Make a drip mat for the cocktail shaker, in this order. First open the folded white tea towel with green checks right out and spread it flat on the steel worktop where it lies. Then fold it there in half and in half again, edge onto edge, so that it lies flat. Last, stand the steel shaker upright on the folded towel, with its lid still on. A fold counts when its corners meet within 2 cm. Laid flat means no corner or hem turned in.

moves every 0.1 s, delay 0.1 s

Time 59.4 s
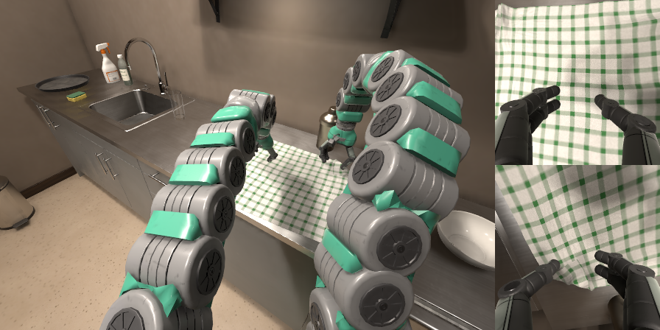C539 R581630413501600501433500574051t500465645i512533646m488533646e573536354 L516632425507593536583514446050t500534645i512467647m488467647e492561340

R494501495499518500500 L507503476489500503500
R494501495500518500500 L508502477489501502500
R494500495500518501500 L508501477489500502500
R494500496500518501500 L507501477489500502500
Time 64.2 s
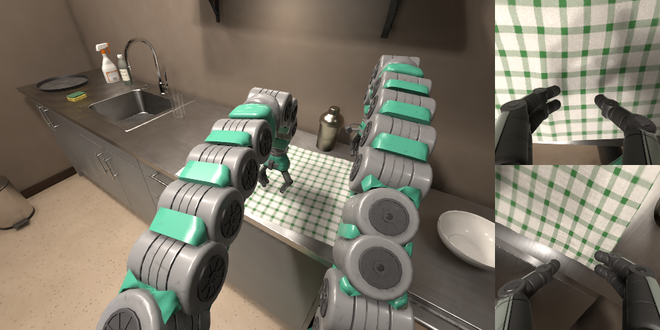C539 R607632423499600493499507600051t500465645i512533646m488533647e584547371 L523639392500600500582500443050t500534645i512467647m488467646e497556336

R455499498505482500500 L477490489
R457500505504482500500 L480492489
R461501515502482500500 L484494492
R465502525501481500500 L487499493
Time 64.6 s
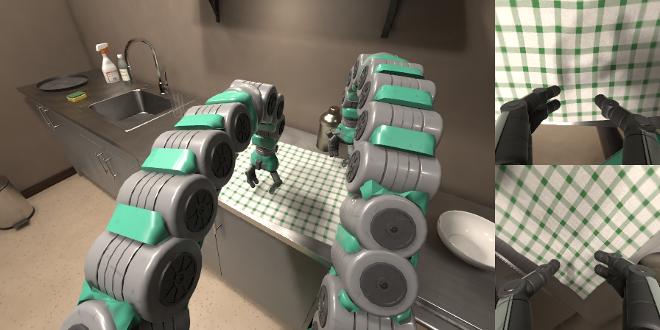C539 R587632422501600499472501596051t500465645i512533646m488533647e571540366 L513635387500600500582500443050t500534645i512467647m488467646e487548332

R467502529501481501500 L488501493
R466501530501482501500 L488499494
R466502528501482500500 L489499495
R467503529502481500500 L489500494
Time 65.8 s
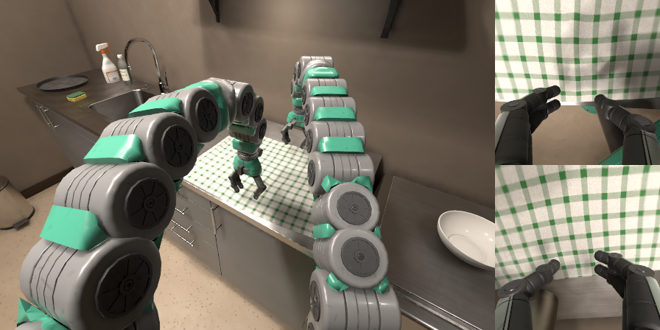C539 R552633452500600503418498557051t500465645i512533646m488533647e549556387 L501635381500600500582500443050t500534645i512467647m488467646e475541328

hold
R498500504502498500500 L499502499500499500500
R495500509504495500500 L498505498500498500500
R491500515505492499500 L497507497500497500500
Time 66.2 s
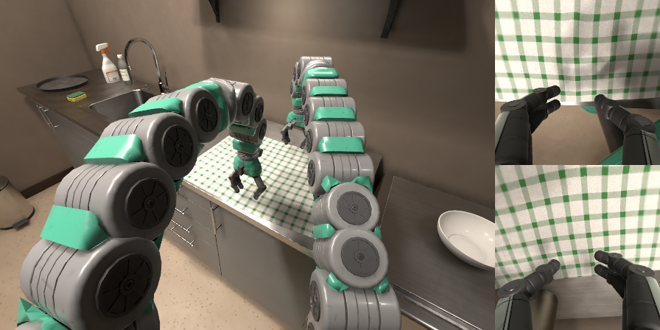C539 R551634452500600504417498556051t500465645i512533646m488533647e549556387 L500635380500600500583500444050t500534645i512467647m488467646e475541327

R489500519507490499500 L497508496500496500500
R490500517507491499500 L498507498500496500500
R494499512505494499500 L498505499
R497500506 L499503500500499500500
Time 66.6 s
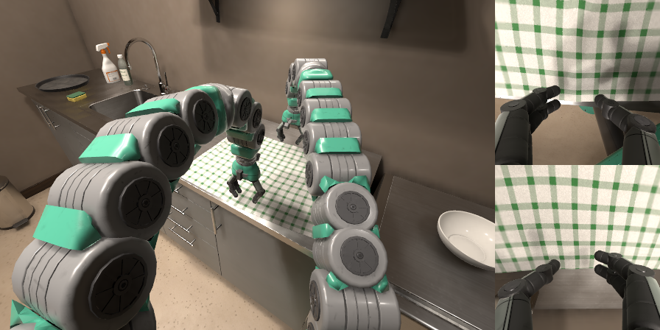C539 R547634460500599513410495544051t500465645i512533646m488533647e546557388 L499638379500600500585500448050t500534645i512467647m488467646e474542327

R499500502501499500500
L500500500
hold
hold
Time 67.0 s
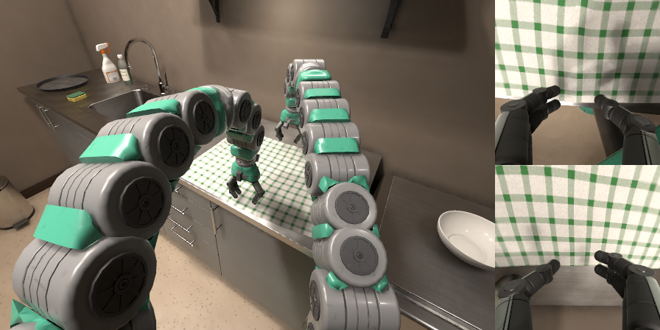C539 R546633461501599515409494541051t500465645i512533646m488533647e545557388 L499639379500600500586500449050t500534645i512467647m488467646e474542328

hold
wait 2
Re505502500
hold
Re506503499
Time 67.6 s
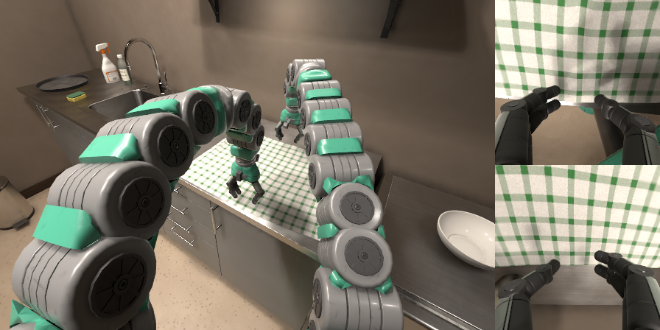C539 R547633462501599515409494542051t500465645i512533646m488533647e546558388 L499639379500600500586500449050t500534645i512467647m488467646e474542328

R500500500 L500500500
Re507505500
hold
R496499503502500501500e504504499
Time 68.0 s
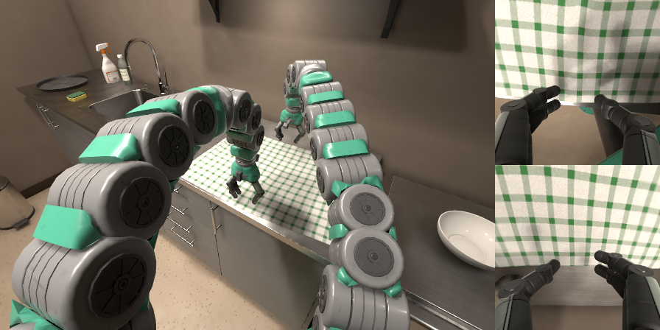C539 R546634461501599515409494542051t500465645i512533646m488533647e548560388 L499639379500600500586500449050t500534645i512467647m488467646e474542328

R484499510505500502500
R473500517508500503500
R461500523511499503500
R457499528514499504500
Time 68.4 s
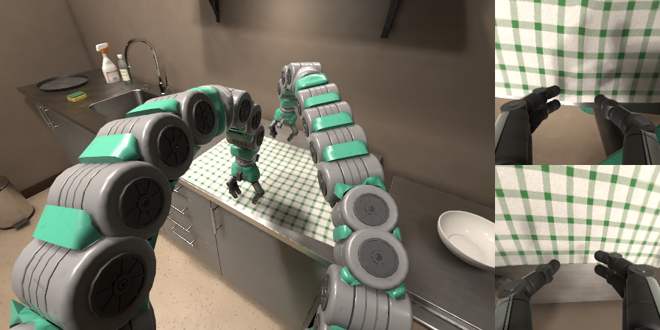C539 R538633467498597523409488541051t500465645i512533646m488533647e546561388 L499639379500600500586500449050t500534645i512467647m488467646e474542327

R455499529515500504500
R454499529515500504500
R454499529515499504500
R455499529515499505500
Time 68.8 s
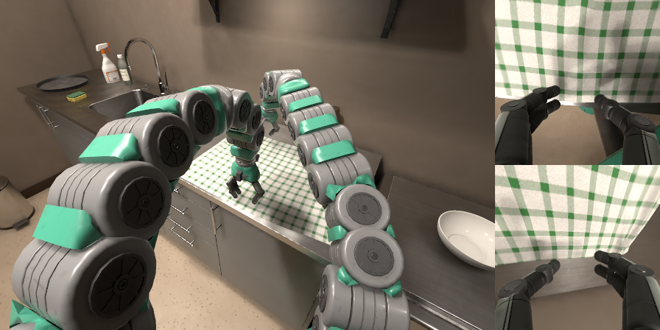C539 R518633480492590543410475536051t500465645i512533646m488533647e536564388 L499639379500600500586500449050t500534645i512467647m488467646e474542327

R455500528515500505500
R454500528515500504500
R453501529515499504500e480528506
R457501527514499504500e487539509
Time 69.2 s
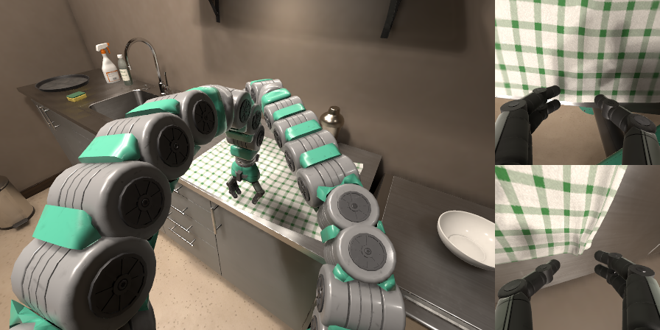C539 R498632493487579560412463529051t500465645i512533646m488533647e526571390 L499639379500600500586500449050t500534645i512467647m488467646e474542327

R464500523512499504500e492542509
R475500516509500503500e495534507 L500500500
R489500508
hold
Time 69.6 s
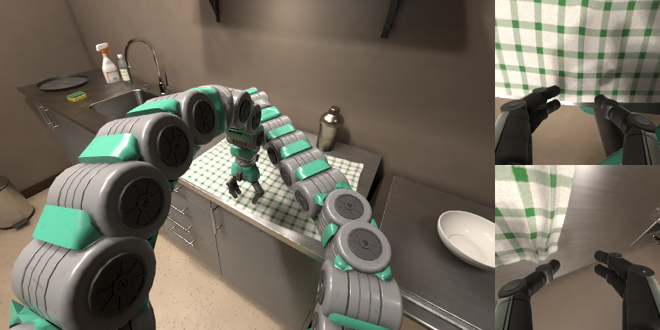C539 R485632501484569570413456524051t500465645i512533646m488533647e521587394 L499639379500600500586500449050t500534645i512467647m488467646e474542327

L500500500
hold
R499502501 L496500500
R499506502 L488500501
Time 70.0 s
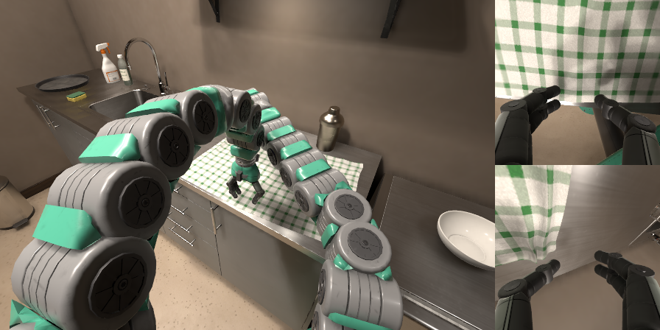C539 R484632502484568571414455523051t500465645i512533646m488533647e521588394 L499639379500600500586500449050t500534645i512467647m488467646e474542327

R498510504 L480500501
R498512506 L475500501
R499513506 L474501501
R499513504 L478501501e481501500
